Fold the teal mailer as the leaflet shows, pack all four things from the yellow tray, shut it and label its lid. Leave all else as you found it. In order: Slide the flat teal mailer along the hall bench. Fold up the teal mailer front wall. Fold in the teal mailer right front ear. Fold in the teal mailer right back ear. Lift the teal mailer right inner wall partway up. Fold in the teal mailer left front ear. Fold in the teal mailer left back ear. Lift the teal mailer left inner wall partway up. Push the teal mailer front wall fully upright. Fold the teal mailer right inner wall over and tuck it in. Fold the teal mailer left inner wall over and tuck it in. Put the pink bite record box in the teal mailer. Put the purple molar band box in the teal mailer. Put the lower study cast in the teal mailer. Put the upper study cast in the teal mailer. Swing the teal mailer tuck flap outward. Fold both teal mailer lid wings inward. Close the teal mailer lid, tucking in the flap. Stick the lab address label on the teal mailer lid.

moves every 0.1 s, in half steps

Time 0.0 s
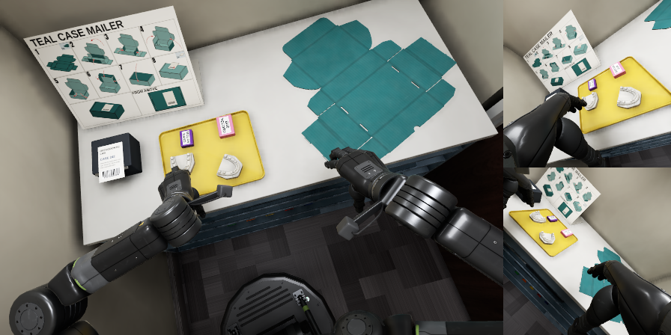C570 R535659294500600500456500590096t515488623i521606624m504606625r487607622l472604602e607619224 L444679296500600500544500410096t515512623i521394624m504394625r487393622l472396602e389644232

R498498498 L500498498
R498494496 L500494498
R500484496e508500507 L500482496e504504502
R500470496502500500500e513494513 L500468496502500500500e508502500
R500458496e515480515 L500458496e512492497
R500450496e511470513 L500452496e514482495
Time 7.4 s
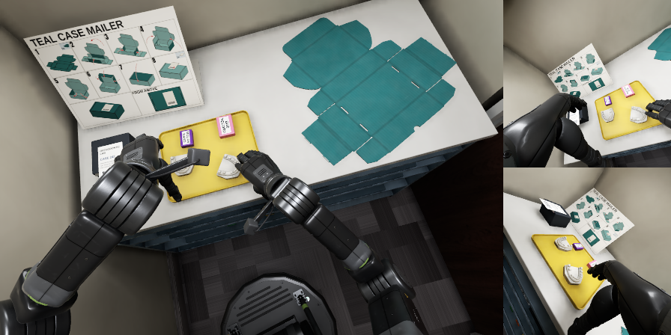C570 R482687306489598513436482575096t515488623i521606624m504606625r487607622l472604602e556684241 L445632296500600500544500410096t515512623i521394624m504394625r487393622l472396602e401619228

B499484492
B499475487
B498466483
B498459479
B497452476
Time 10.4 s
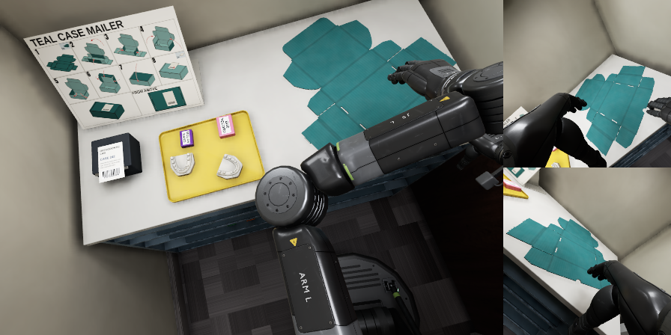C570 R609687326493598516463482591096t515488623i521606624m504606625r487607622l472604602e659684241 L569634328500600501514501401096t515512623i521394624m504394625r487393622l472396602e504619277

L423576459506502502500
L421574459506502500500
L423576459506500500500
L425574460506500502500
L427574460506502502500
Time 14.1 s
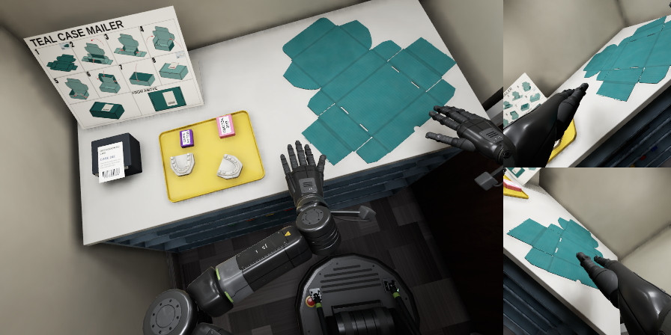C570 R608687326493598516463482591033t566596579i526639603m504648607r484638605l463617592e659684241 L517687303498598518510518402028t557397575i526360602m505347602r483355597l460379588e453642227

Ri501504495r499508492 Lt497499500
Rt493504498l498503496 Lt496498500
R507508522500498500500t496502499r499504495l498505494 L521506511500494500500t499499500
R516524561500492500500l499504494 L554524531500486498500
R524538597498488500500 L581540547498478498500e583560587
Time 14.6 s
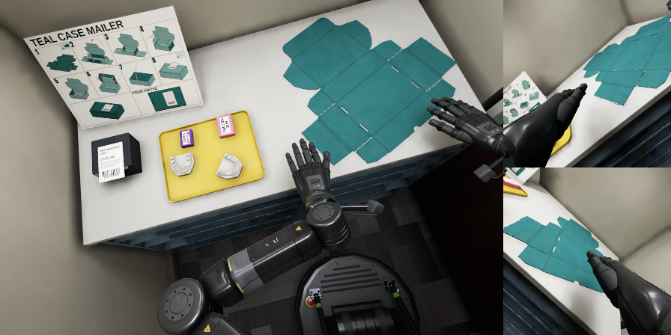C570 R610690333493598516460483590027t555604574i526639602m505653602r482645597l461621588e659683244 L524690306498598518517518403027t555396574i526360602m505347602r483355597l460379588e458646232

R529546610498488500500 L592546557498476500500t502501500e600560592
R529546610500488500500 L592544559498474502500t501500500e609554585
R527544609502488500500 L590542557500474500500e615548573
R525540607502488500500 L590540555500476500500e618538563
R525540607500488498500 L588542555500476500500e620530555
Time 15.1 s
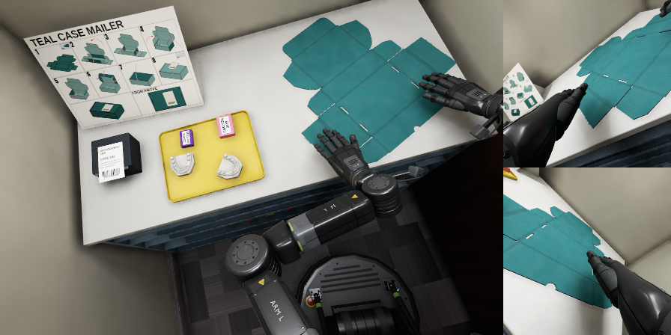C570 R617702361491599513450484585027t555604574i526639602m505653602r482645597l461621588e657674260 L546701321494599515538516409028t556396574i526360602m505347602r483355597l460379588e485659252

R522538599500488498500 L579540551500478500500e615522545
R517534587502490500500 L569534546500480500500e600512534
R517528575502492500500 L559528541500482500500
R511518553502494500500 L542520528502488500500
R504506526 L521508513502494498500
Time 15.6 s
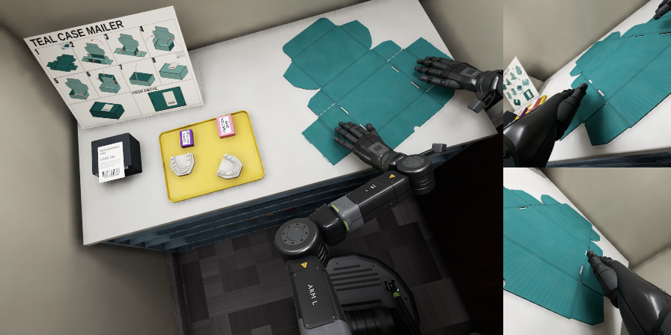C570 R621710380491599512443485581027t555604574i526640602m505653602r482645597l461621588e648659278 L562709331491599513551516415028t556396574i526360602m505347602r483355597l460379588e510662260

hold
hold
L498498496
R500498498
hold
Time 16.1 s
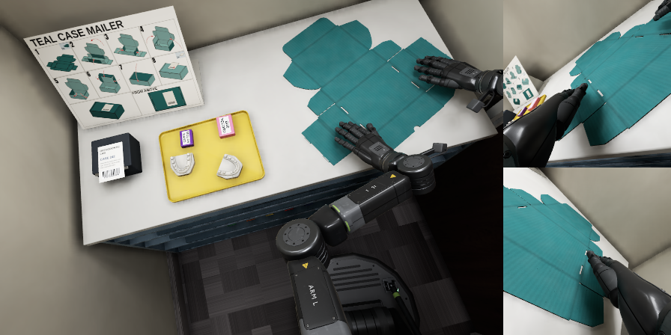C570 R621710380491599513444484581028t555604574i526640602m505653602r482645597l461621588e648658279 L562709331492599513551515415028t556396574i526360602m505347602r483355597l460379588e511663260

L498500498
hold
hold
hold
hold
R502516496 L500518498
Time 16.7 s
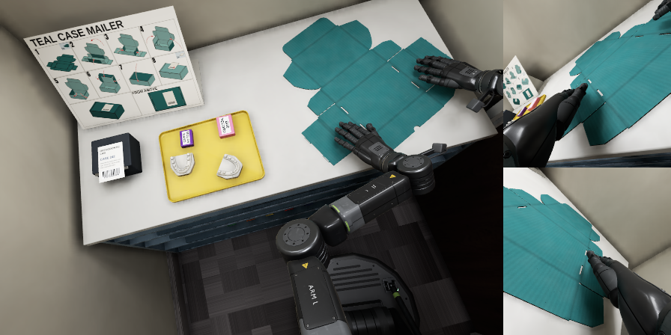C570 R621710380491599513443484581028t555604574i526640602m505653602r482645597l461621588e648658279 L562710331492599513551516415028t556396574i526360602m505347602r483355597l460379588e511663260

R502536496 L502536496
R502542494i500503496 L502542494
R502534494 L502534496
R502526494 L502528494
R502520494 L502522494
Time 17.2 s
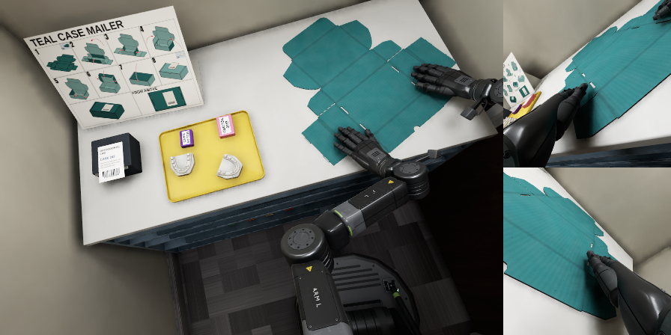C570 R622718379490599514444483581029t555604574i526641600m505654601r482645597l461621588e645658279 L562718331492599515551517416030t556396574i526358599m504345600r483355597l460379588e513666258

R502516494i501502497 L500518494i501498497
Ri501502497m499499502 L500514496
Ri501502497 Li501499498m500504504r500501500
Rm499497503 Li502500499m500504505
Ri501501497m499498502 Li502499498r500502502
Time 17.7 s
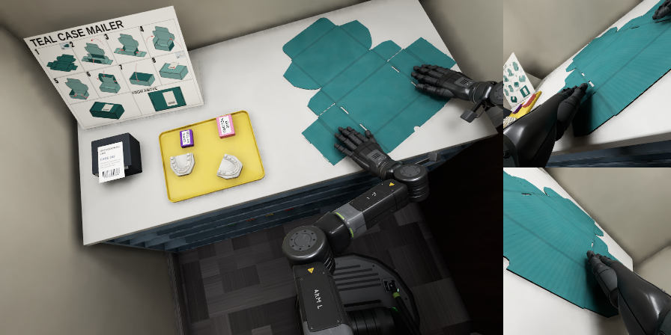C570 R622719379490598515444482581031t555604574i526644597m505656599r482645597l461621588e645658279 L563719330491598516551518416032t556396574i526356596m504344598r483354595l460379588e514666258

R495508484496502496500i501501497 L491510491494502498500i502500499
R488508463496506496500i501501497m499496505r501499501 L477510477494506498500i502500498m501506507r499501501l500501500e465502492
R480508441496510496500i502501497 L464510466494510498500i502500499m500507508r499502503e445502485
R474508427496510498500i502501497m501495506l500499500 L455508459494510496500i501499497
R471508422496512498500i502501496r501498502 L453510455494510496500i499499497m498508509l499496495
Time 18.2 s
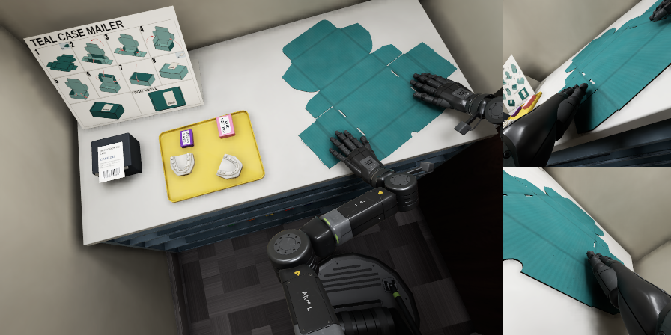C570 R619719369491598516450482584032t555604574i527645596m503656599r482646596l461620589e650670268 L557719325492598517545519412032t556396574i529355596m507344598r482354596l461381590e505667255

R471508422494512498500i502502495m502494507 L453510455494510496500i499498495m497508509r499503503
R471508426494512496500i501502495r500498503l499504495 L453512457494510496500i499498495m497509510l499496494
R474510427494510496500i499499502m503493508 L453512457492510496500i499497494m496509510r499503504
R474510427494510498500m503492508 L453512457492510496500i499497494m496510511l500498497
R471510426494512498500m503492509 L453512457492510496500i499497494m495510511r499504504e440490470
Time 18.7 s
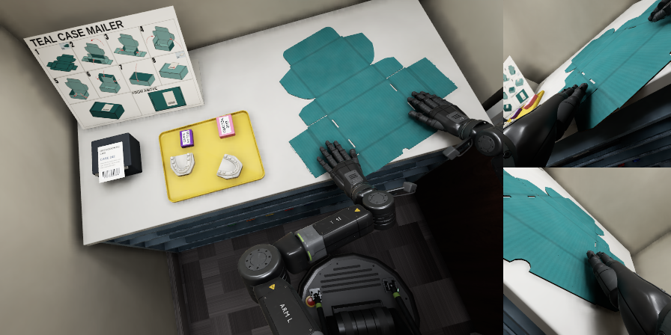C570 R612719352493598517459482589032t555604574i527645595m503656599r482646596l461621588e652681252 L547719316493598518535519408032t556396574i527354593m506344598r483354596l461379588e490667248

R469510426494512498500i500498503m503491510 L453512457492508496500i500499499m495511512r499504504e440486470
R469510426494512498500i500499501m503492509 L451512455492508496500i500500501m495512513
R472510428494512498500i500499502m503491510 L453512455492510496500m495512513r499504504
R472510430494512498500m503490510 L451512457492510496500i500501501m494513513
R472510430492510496500m502490511e491516450 L453512457492510496500i500502503r499504504
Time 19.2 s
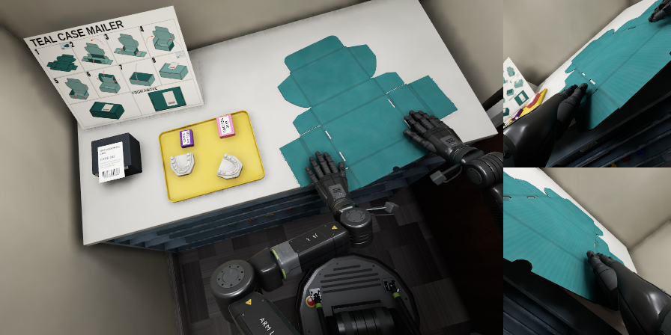C570 R605719336494598518469481593031t555604574i527644596m505655600r482645597l461621588e648688236 L536719307495598519524520405032t556396574i527354594m506345600r482355597l461379588e476663240

R472510430492510496500i500500499m502490511e497512454 L451514457492510496500m494513513r499504504
R472512430492512498500i500498501m501490511e497512454 L451514457492510496500m494513513r500504504
R470512430492512498500i500499501m501489511e501510458 L451514457490510499500m494514513r500504505
R470512430492512498500m501488512r500499501e502506462 L451514457490510499500m494514514r500503504
R472512432492512498500i499499502e508502467 L451514457490510497500i499503503
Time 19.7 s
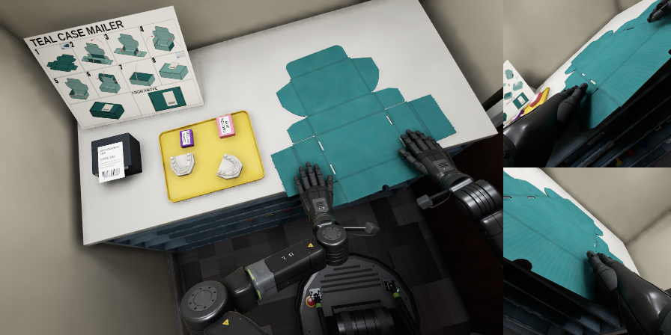C570 R598719320496598519479481596030t555604574i527644596m506655600r483645597l461621588e648691224 L526719298497598520513520403030t556396574i527356597m505346601r482356598l461379588e463657230

R474512437492512498500m500488512r500499501e500504470 L456514461490508497500i500501500
R486512461r500498502 L472516474i500502502r500502503
Ri500499500 L485516485i500500499m494514513
R500512496i500499500m499488512 Lm494514513r499502502
hold
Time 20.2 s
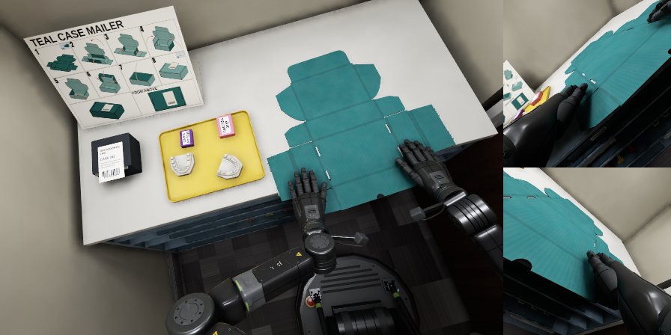C570 R595719313497598519482481597030t555604574i526643597m506654601r482644598l461621588e648692220 L522719295498598520509520402030t556396574i527357596m504346601r483356599l461379588e458653224

Ri500499501m499487513r500499501 Lm494515514r499502502
R493514482492504498500i500500501m499487513e500500498 L484516493490500499500r499501501
R484514465492510498500m498487513e497500490 L471516490490506499500
R484514465490510499500e497500490 L469516490490506497500r499501500
R491512479490506501500i501500500e498500498 L477516491
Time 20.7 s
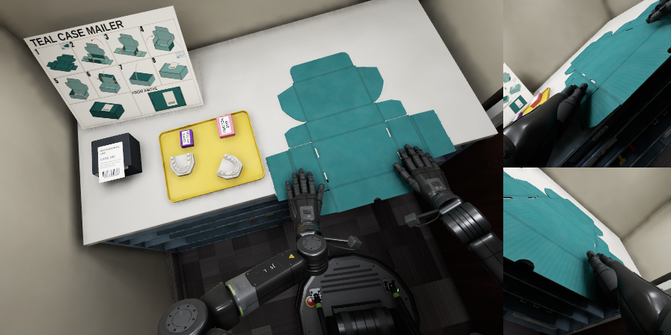C570 R593719309498598519487480597030t555604574i526644597m504654601r482645598l461621588e648692218 L519719294498598520503520402029t556396574i527357596m504346602r483357600l461379588e456651222

Lr498500499
Rm500486513l500499500 Lr498500499
Rm500486514r501499501 Lr498500498
R500506498m500485514 L492510498r498500497
R496486502l499504495 L488496503m495515513r497499496
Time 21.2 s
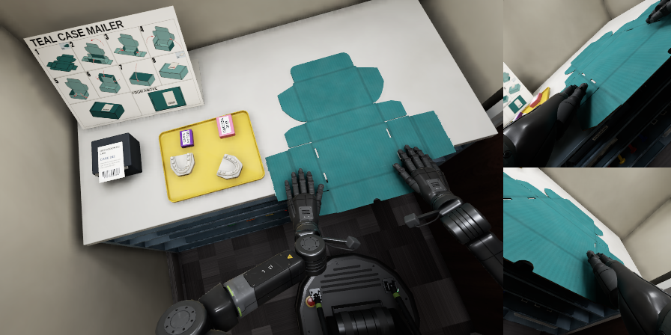C570 R593718309498598519487481597030t555604574i527644597m504653602r483644598l461618591e648692218 L519718294499598520503520402029t556396574i527357596m504347602r482356598l461379588e455650221

R494464502492498498500e504496532 L487478509r498498496
R494452492494492498500r500501499e516494531 L483462513490496499500m496513511r500499499
R499454482496484500500m500495504e529492522 L481454517492500498500m497511508r501500501
R509466481498474500500m500507494 L475448520494506500500m499506504
R519480485498468500500m500511491 L469444522494512500500m503492493r501500501
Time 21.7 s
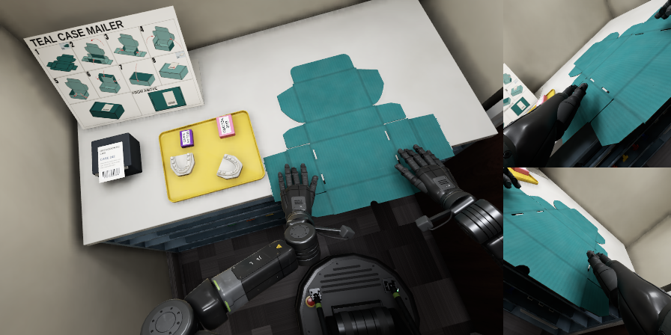C570 R592709306497599516474484595025t555604574i527644597m504645611r483645597l461621588e653690223 L513708297500599515501515401021t556396574i527357596m500362615r482355597l461379588e452643222

R525488488498464500500m500511490 L463444524492518500500m504488490
R526490492498464500500m500506493 L458448527492522500500m504488490
R526494494500464500500 L454452529492524500500
R522496497500468502500 L460460527494522500500m501497497
R514498499 L477476515m500497498l500501500
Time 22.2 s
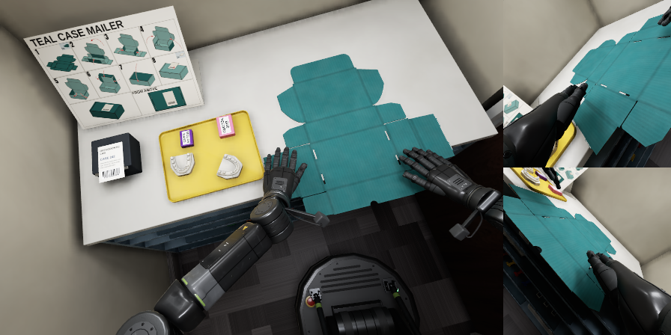C570 R598708304492599514447484584030t555604574i527644597m504653602r483645597l461621588e671683227 L503697304501600509483509402029t556396574i527357596m504348603r482355597l461379588e447630220

hold
R502500500500498500500
L500500500500500500500m500499499l499496495
R500500500500500500500 L502498500m500499498
L502498500
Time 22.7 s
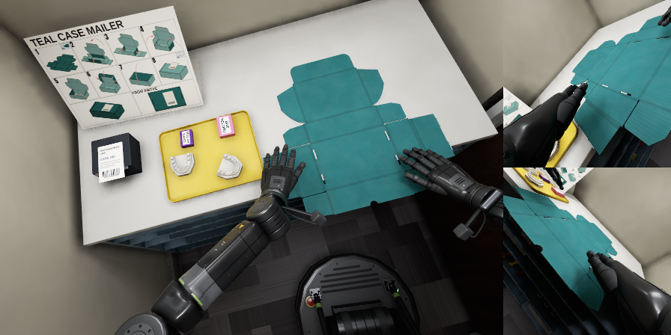C570 R598708304492599513447484583030t555604574i527644597m504653602r483645597l461621588e673682227 L503697304501600509483509402029t556396574i527357596m504346602r482355597l461380589e446629219

hold
Lm500499498
R502500500 Lm500499498
R504500500 L504500500m500498497e498490504
Le500496504
Lm500497496
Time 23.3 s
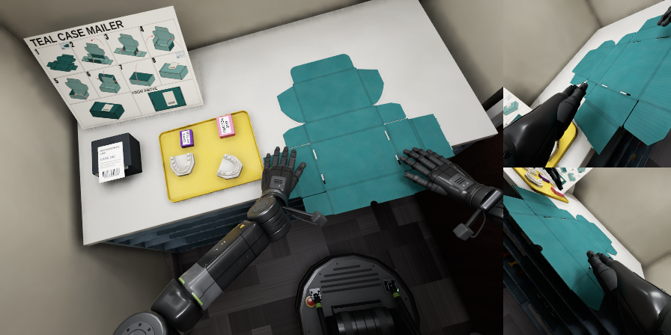C570 R598708304492599513447484583030t555604574i527644597m504653602r483645597l461621588e673682227 L503697304501600509483509402028t556396574i527357596m504349606r482355597l461379588e446629220

hold
R502500500
Lm500496495l500501500
Lt505504502i499502504m500497496
Lt520524515i498509511m500503503r501503504
Lt519553533i496524521m500523515r502513512l501499499
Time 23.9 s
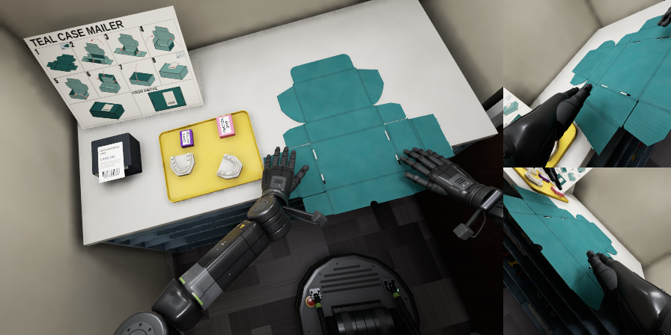C570 R599708304492599513447484583030t555604574i527644597m504653602r483645597l461621588e673682227 L503697304501600509483509402036t569409583i525362604m504352609r483357600l461382591e446629220

Rl500499500 Lt493579545i495533523m500537518r504524519l505505505
Lt448590535m500537513r504525516l509511509
Lt447565518i498515508r503523511l508509507
Rl499504495 Lt461532503r502516506
Lt484515497i500502501l502504503
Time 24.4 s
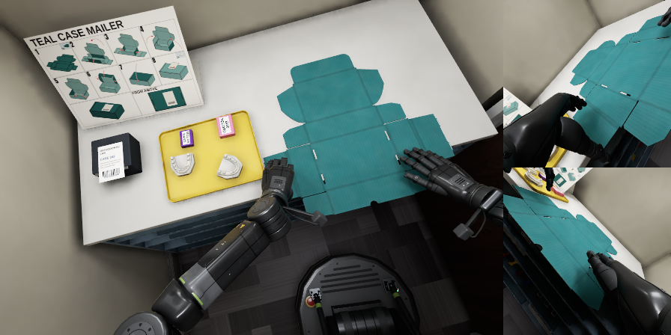C570 R599708304492599513447484583030t555604574i527644597m504653602r483645597l461619590e673682227 L503697304501600509483509402096t521507625i521394624m504393625r488391621l470393600e446629220

Lt491507498
Lt495502499i500503501m500503500r500503500l501503502
R485498483500496500500 L499492514502494494500t498499500i500503501l501503502
R459498452498492500500 L496484536503484484500t500497501i500503501m500501500r500501500l501500500
R440500432498488500500 L495480552505476476500t500497501i500502501r500503500l501503502
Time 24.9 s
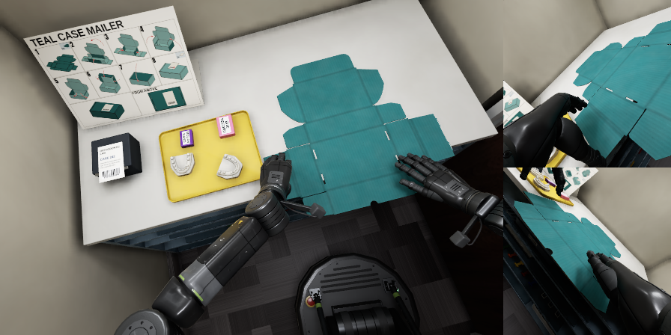C570 R593708298491599512444485581030t555604574i527644597m504653602r483645597l461621588e671683226 L503695309508599511490511401096t515509624i521397625m504395626r488395621l472396603e447629221

R433502424498486498500 L494480559504474472500t500492502i500505501m500501500r500506500l500504502
R433508424498486498500 L494480559504472472500t500496500i500504500m500502500r500503500l500501501
R435512426500486500500 L494480559504472472500i500502500m500504500r500503500l500502501
R450526443500488500500 L495482556502474472500t500499499m500505500r500504500l500501500
R472542466 L495482556502474472500t500498500i500496498m500505500l500501501e512506525
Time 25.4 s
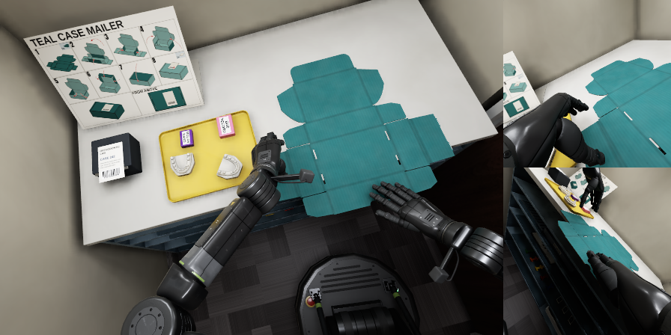C570 R578712282491599511435486574030t555604574i527644597m504653602r483645597l461621588e663688219 L502690323529594517517513402086t515503624i521405627m504400625r488402621l472401605e449632226

R491550487 L495484554500474472500t500496500i500501498m500505500r500505500l500504502
R498544496 L495484554500474470500i500502498m499505500l500505502
R500536500 L497486552498476470500t500496500i500493498m499505500r500504500l500506503
R502530502m500499502 L495488548498476470500t499497500i500489499m500505500r499503500l500501501
R502522502m500499502 L497490544498476470500t499496500m500505500r499504500l500503502
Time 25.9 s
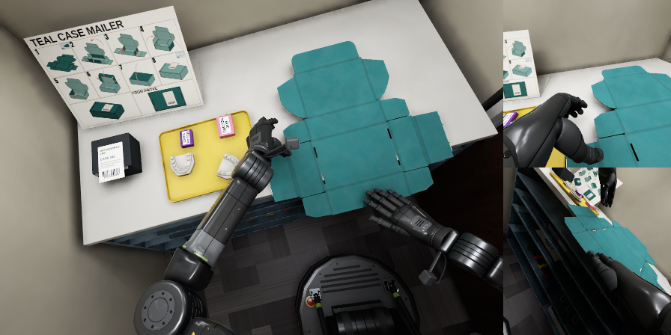C570 R577722281491599511435485574030t555604574i527644597m504655600r483645597l461621588e663688215 L501687337548584525540504408081t515498624i521397625m504408625r487408621l472406607e453635232

Rm501498503 L494492540496474470500t500496501i500503501m500501500r500501500l500501500
R502502500 L496494538496476470500t501486500i500510502m500502500
L496496536496476470500t500498500i501500500m500503500r500503500l500503501
L498498532494478470500t500499500i500501499m500505500r500506500l501506502
L498498532492480468500t499501500i500501498m500505500
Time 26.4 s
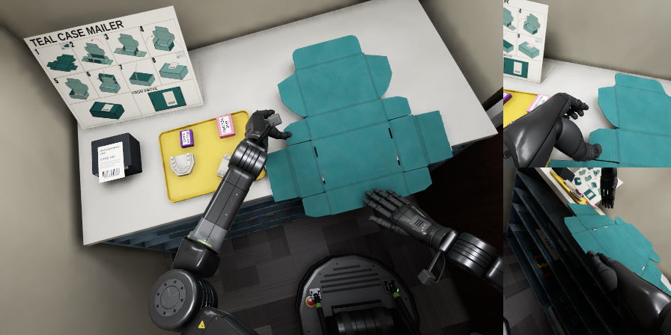C570 R577722281491599511435485574030t555604574i527644597m504655601r483645597l461621588e663688214 L501686346563570532556487418068t515492625i521405627m504413625r488413621l472412609e456638237

L496500530492482468500t500498500m500505500r500505500l500504500
L496504530490484469500i500503498m500504500l500503500
L496508528488486467500t500498500i500506499m500504500r500503500l500503500
L496510528488486465500t500498500i500510500m500503500r500503500
L495514524488488467500t500497500i500511500m500503500r500503500l500503500
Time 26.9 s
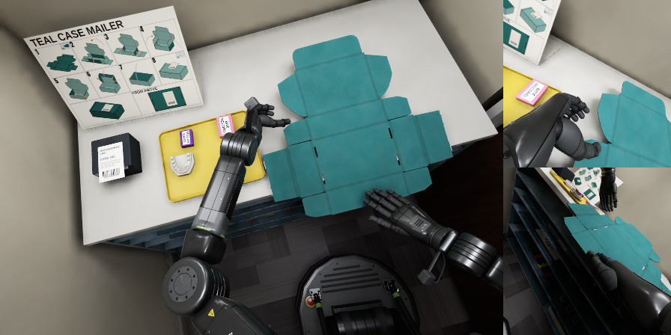C570 R577722281491599511435485574030t555604574i527644597m505655601r483645597l460621588e663688214 L500687354577553535559461429057t515489625i521416626m504419625r488418621l473416610e461641242

L495516522486490467500i500504500m500503500r500503500e523512523
L497518520486492467500t500497500i500504500m500503500r500503500l500503500e526514524
Rl500499500 L497520518486492465500t500497500i500504500m500503500
Rm500497503 L499522514484494465500t500496500m500503500r500503500l500502500
L499524512484494465500t500493499i500504499m500503499r500502500
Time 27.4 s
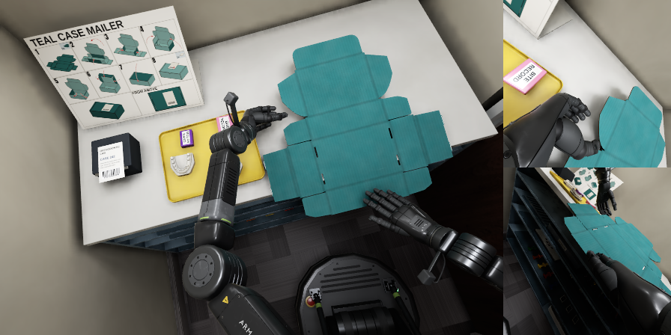C570 R577722281491599511435485574030t555604574i527644597m505654601r483645597l461618591e663688214 L499692359588532535547436439046t515484625i521423626m504423625r488423621l473420609e468646248

Rm500497503l499504495 L500518508488496475500t501485498i500507499m500505499
Rm500497503 L502510502495498488500t500498500i500502500m500501500
Lt500504500i500498500m500498500
hold
hold
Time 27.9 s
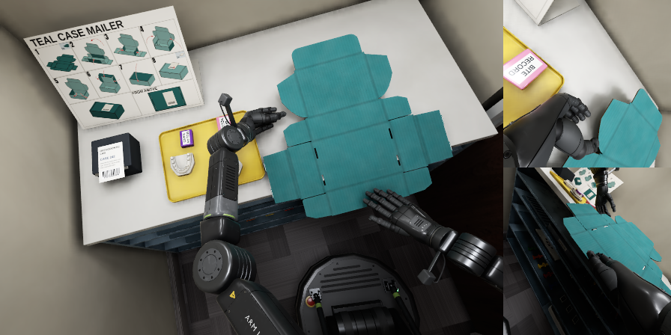C570 R577722281491599511435485574029t555604574i527644597m504653602r483645597l461620588e663688215 L499693359590526535543430442043t515482624i521424625m504424625r488423621l473421609e472648250

L537502508
L573508516
L597510520500500500500
Rm500498503 L587510519
R502492498 L559504512
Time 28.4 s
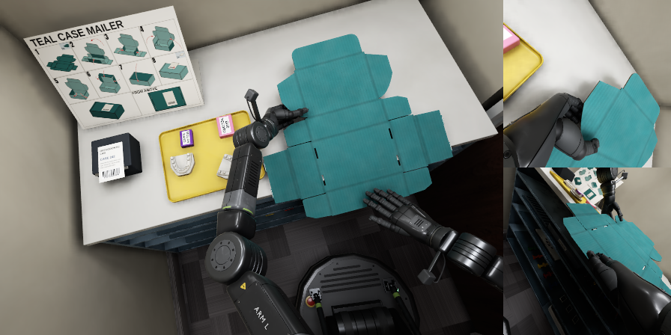C570 R577722281491599511435486574029t555604574i527644597m505653603r483645597l461621588e663688214 L517696363590526535543430442044t515482624i521424625m504423625r488423621l473421609e478650254

R500482502m500498502
R497464520502496504500
R493452547506494508500m499500500 L500498498
R485460575509492509500m500502498
R478476596511494509500m500502498
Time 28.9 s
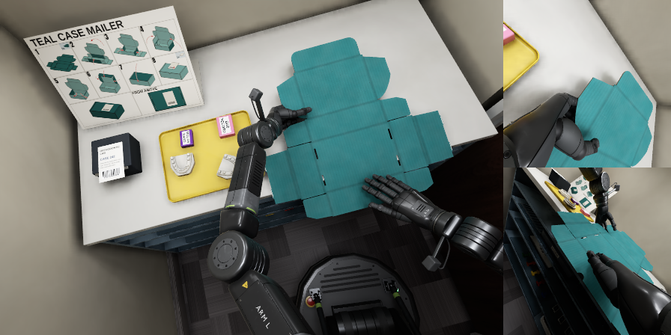C570 R575714292486598515432479571029t555604574i527644597m504652603r483645597l460621588e663687223 L518696363590526536543430443044t515482624i521423625m504423625r488423621l473421609e479650255

R472488602508494507500
R470492602506494508500m500501499 Li501501500
R470496596506494506500 Li501501501
R473502586504494504500
R480516561502492502500
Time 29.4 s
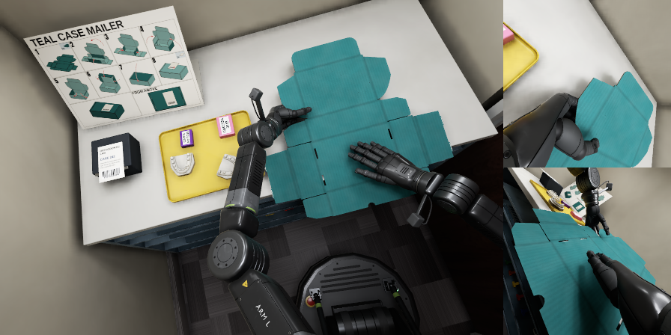C570 R567714316480596518430473566030t555604574i527644597m504653602r483645597l460621588e656685242 L518696363590526536543430443044t515482624i521424626m504423625r488423621l473421609e479650255

R488532539502492502500
R497538514
R502536502
R506534494r499500501
R507534490
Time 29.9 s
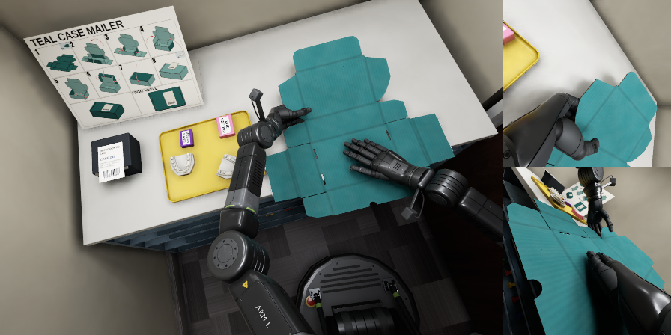C570 R566721320478595520428470563032t555604574i527645595m504656598r483647595l460621588e654684245 L518696363590526535543430443044t515482624i521423626m504423625r488423621l473421609e479650254

R507526490 Li500501499
Ri500498503m500496505r500498502l500501498
Ri500497504m500495506r500498503l500501498 Li500502499
Ri500496505m501494507r500497504l500501497 Li500503499
Ri500496505m501493508l500502497
R506514494494500494500i500496504m501493508r500497503l500502496 L502486496502500504500i500504500
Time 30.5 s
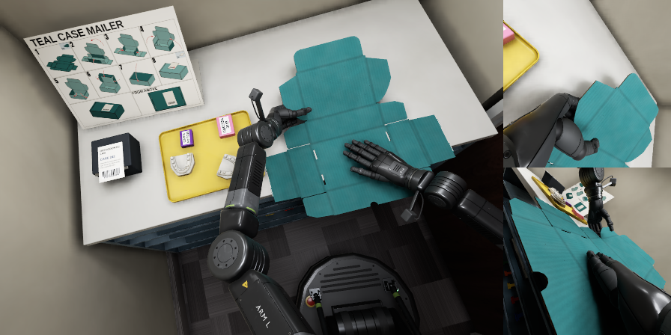C570 R566723319477595521429469563032t555604574i527646594m504656598r482647595l460622587e655684244 L518696363590526536543430443045t515482624i521422625m504423625r488423621l473421609e479650254

Ri500495504m501492509r500496503l500502496 L509456489509504513500e465470490
Rm501492509r500496503l500502496 L515430481515508523500i500504500
Ri500496504m501491509r500497502l500499500 L516428471520512529500i501504500
Ri500496504m501491509r500496503 L516446465520516529500i501504500
Ri500495505m501491509r500497501l500499500 L516460461520518529500
